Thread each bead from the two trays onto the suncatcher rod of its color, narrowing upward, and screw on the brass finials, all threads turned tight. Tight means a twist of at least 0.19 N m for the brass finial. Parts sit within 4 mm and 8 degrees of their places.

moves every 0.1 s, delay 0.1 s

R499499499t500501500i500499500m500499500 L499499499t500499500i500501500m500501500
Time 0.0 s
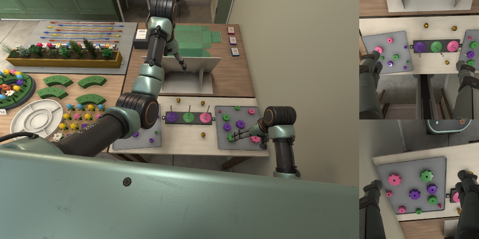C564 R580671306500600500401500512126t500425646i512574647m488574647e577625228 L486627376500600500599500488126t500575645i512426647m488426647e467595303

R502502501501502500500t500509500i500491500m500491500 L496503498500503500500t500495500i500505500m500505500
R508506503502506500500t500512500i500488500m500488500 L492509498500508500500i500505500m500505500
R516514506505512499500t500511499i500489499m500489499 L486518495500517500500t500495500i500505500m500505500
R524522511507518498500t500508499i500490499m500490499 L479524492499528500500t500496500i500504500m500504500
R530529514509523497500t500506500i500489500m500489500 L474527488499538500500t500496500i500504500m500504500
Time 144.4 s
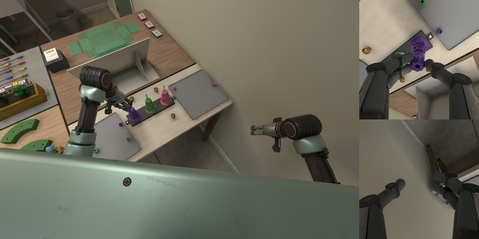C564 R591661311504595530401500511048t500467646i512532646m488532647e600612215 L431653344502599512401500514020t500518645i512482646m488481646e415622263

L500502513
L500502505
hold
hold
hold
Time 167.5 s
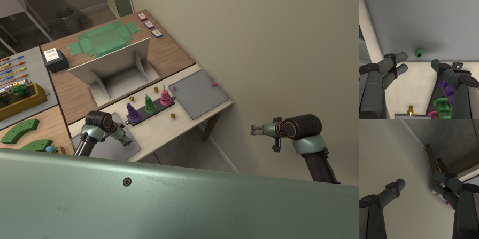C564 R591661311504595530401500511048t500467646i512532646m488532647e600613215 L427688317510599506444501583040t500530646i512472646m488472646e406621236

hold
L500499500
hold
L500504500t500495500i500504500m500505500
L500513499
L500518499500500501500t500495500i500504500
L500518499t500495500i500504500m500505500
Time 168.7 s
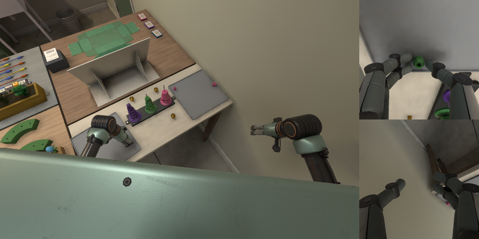C564 R591661311503595530401500511048t500467646i512532646m488532647e600613215 L427697317509599506443500582021t500519646i512480646m488481646e411622236

Lt500495500i500504500m500505500
Lt500495500i500504500m500505500
L500498499t500500499i500504500m500500501
L500495499t500496498i500502499m500502499
L500491499t500492496i500505498m500506497
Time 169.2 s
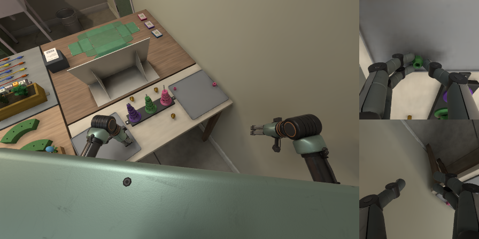C564 R591661311504595530401500511048t500467646i512532646m488532647e600613215 L427697317509599506443500582012t500515646i512485647m488486647e411622236

L502482503t500490496i500505498m500507497
L506472510t500492497m500505498
L511462519501498500500m500505498
L515455527500497500500m500506498
L519452533500496500500
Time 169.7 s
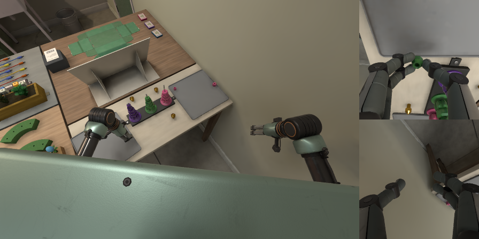C564 R591661311504595530401500511048t500467646i512532646m488532647e600613216 L430685322509599507443499582010t500513645i512485646m488486646e410622240

L521453537500495500500
L523455540500494500500i500506498
L524459542500494500500
L525464544500493500500t500492497m500507497
L526470545500493500500
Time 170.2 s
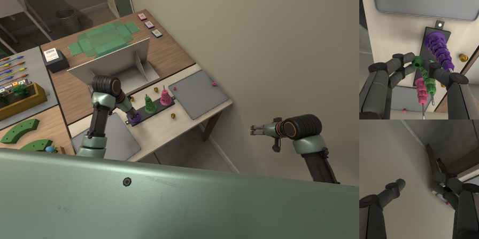C564 R591661311504595530401500511048t500467646i512532646m488532647e600613215 L441661342509599508435499576010t500513645i512485646m488486646e424625262

L524479542500494500500
L521490537500494500500
L515498528
L509503517501498500500t500491497i500507498
L505503509i500508497m500508497
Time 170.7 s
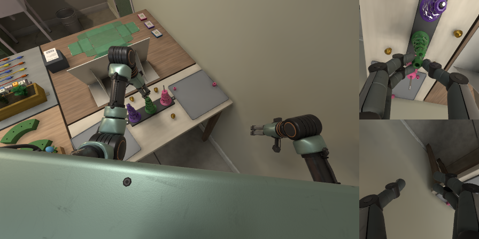C564 R591661311503595530401500511048t500467646i512532646m488532647e600612215 L453653363507599508427500569010t500513645i512485646m488486646e440619282

L501502502t500490496
hold
hold
hold
L498500501
